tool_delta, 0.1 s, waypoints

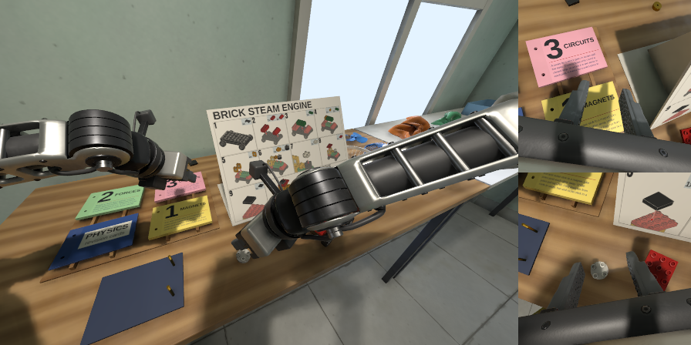R -21 311 228, -45 81 37, 64 0 77, 56. L -189 255 348, 8 76 64, 99 0 -13, 41. Base. Camera 1132, 0 57 82, 100 0 0

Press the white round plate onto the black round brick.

R490483524501499499500 L566411595523500473499 B500500500
